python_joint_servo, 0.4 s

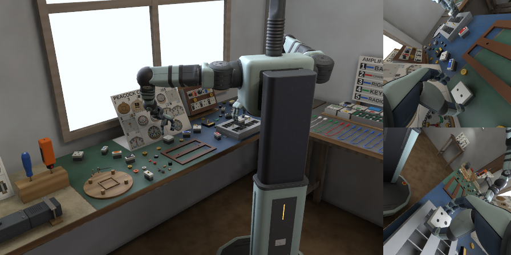R joints 107 -2 22 83 -18 -37 -101, 431 15 103, 0 1 -100, -52 85 1, 40, tips 13 12 105, 20 64 105, 5 65 105, -9 36 47. L joints 99 80 46 91 24 -24 -123, 418 413 71, 0 0 -100, -65 76 0, 58, tips 13 -4 104, 20 -75 105, 6 -74 105, -8 -34 55. Torso joints 817. Base. Camera -1217 537 800, 91 -14 -40, -16 -99 -2
right.servo_j([1.864, -0.028, 0.382, 1.457, -0.318, -0.651, -1.767])
right.gripper.move(0.040)
right.move_thumb(0.013, 0.012, 0.105)
right.move_index(0.020, 0.064, 0.105)
right.move_middle(0.005, 0.065, 0.105)
right.move_ring(-0.009, 0.036, 0.047)
left.servo_j([1.723, 1.399, 0.799, 1.581, 0.417, -0.412, -2.142])
left.gripper.move(0.058)
left.move_thumb(0.013, -0.004, 0.104)
left.move_index(0.020, -0.075, 0.105)
left.move_middle(0.006, -0.074, 0.105)
left.move_ring(-0.008, -0.034, 0.055)
torso.move(0.817)
base.move(0.000, 0.000, 0.000)

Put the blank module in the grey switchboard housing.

right.servo_j([1.817, -0.044, 0.366, 1.401, -0.317, -0.665, -1.778])
right.gripper.move(0.025)
right.move_thumb(0.016, 0.034, 0.100)
right.move_index(0.019, 0.053, 0.103)
right.move_middle(0.005, 0.054, 0.102)
right.move_ring(-0.008, 0.035, 0.047)
left.servo_j([1.723, 1.399, 0.799, 1.582, 0.418, -0.411, -2.142])
